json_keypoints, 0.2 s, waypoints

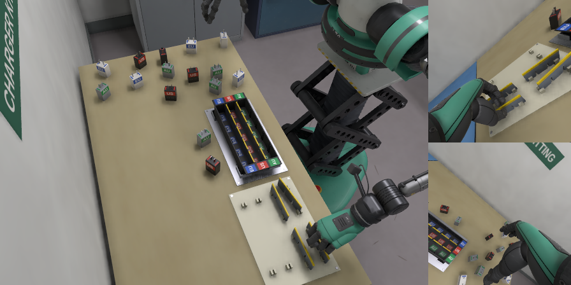R 451 -128 1132, 0 0 -100, 100 0 0, 96, tips 15 -12 123, 21 106 124, 4 106 125, -13 107 122, -28 104 102. L 461 489 848, 8 0 -100, -99 8 -8, 11, tips 15 -35 125, 24 -60 125, 7 -60 125, -10 -40 66, -22 -39 59. Base. Camera 857 701 1751, -24 -54 -80, -92 40 0
{"right": {"points": [451.1, -128.4, 1252.0, 392.9, -128.4, 1132.1, 508.9, -128.5, 1131.9], "thumb": [14.9, -12.0, 123.1], "index": [21.1, 105.6, 124.2], "middle": [3.9, 106.3, 125.3], "ring": [-12.6, 106.7, 121.6], "little": [-28.1, 104.3, 102.2]}, "left": {"points": [451.3, 488.7, 967.4, 445.9, 489.9, 846.5, 476.5, 487.4, 849.1], "thumb": [15.4, -34.6, 124.7], "index": [23.7, -60.5, 125.3], "middle": [6.7, -60.2, 125.3], "ring": [-9.7, -40.3, 65.6], "little": [-21.5, -38.8, 59.4]}, "base": [0.0, 0.0, 0.000]}

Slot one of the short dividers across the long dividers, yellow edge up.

{"right": {"points": [451.1, -128.3, 1252.0, 393.0, -128.2, 1132.1, 509.0, -128.4, 1131.9]}, "left": {"points": [450.4, 489.5, 962.3, 449.7, 490.3, 841.8, 471.2, 488.5, 843.6], "thumb": [15.4, -39.8, 124.7], "index": [23.7, -55.5, 125.3], "middle": [6.7, -55.1, 125.3], "ring": [-9.7, -40.3, 65.7], "little": [-21.0, -38.9, 58.9]}}
